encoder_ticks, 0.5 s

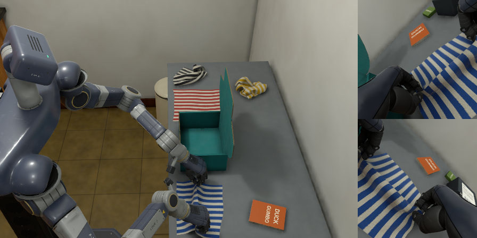R joints 39 61 -103 94 28 -59 61, 516 -90 840, -1 0 -100, 98 18 -1, 0, tips 17 48 120, 21 61 125, 4 55 124, -13 55 122, -27 57 109. L joints 42 52 -95 93 25 -62 50, 523 103 840, -1 0 -100, -99 17 1, 0, tips 17 -47 120, 20 -61 126, 4 -55 123, -12 -55 122, -28 -56 109. Torso joints 609. Base. Camera 444 -788 2044, 1 72 -69, 100 -2 0
2494,2742,880,3113,2362,1374,2745,0,17,48,120,21,61,125,4,55,124,-13,55,122,-27,57,109,2527,2644,973,3102,2332,1338,2618,0,17,-47,120,20,-61,126,4,-55,123,-12,-55,122,-28,-56,109,609,0,0,2048

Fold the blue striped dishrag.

2499,2790,910,3181,2410,1308,2752,0,20,73,105,20,39,116,4,48,121,-13,54,122,-27,57,109,2529,2684,998,3176,2368,1263,2636,0,20,-74,105,20,-39,117,4,-48,120,-12,-53,122,-28,-55,109,608,0,0,2048
